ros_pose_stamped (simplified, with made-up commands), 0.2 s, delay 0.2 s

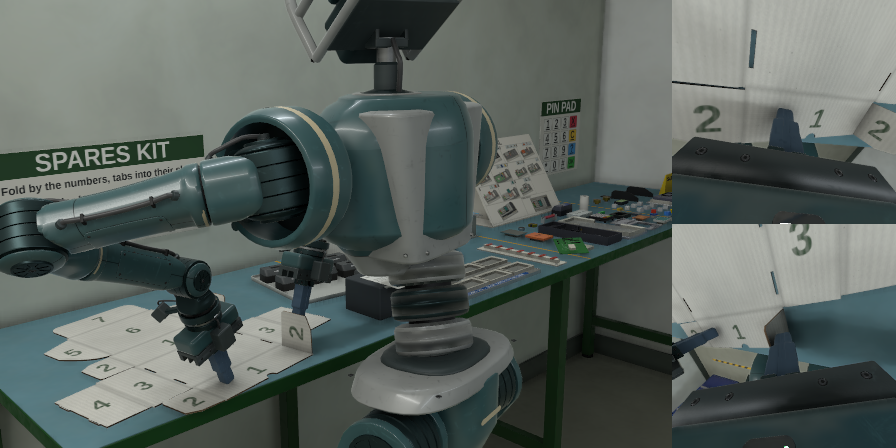R 310 -109 863, 0 33 -94, 1 -94 -33, 0. L 307 90 816, 1 -34 -94, 1 -94 34, 0. Base. Camera -561 891 1346, 60 -77 -22, -79 -61 -2
right_pose: {position: {x: 0.3095, y: -0.1086, z: 0.8629}, orientation: {x: -0.986, y: -0.005, z: -0.002, w: 0.166}}
right_gripper: {position: 0.0000}
left_pose: {position: {x: 0.3071, y: 0.0903, z: 0.8163}, orientation: {x: 0.985, y: 0.004, z: 0.003, w: 0.175}}
left_gripper: {position: 0.0000}
base: {forward: 0.0000, left: 0.0000, turn_left: 0.000}

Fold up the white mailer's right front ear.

right_pose: {position: {x: 0.3101, y: -0.0580, z: 0.8273}, orientation: {x: -0.986, y: -0.001, z: -0.006, w: 0.169}}
left_pose: {position: {x: 0.3148, y: 0.0918, z: 0.8526}, orientation: {x: 0.988, y: 0.004, z: 0.000, w: 0.154}}
base: {forward: 0.0000, left: -0.0003, turn_left: -0.001}
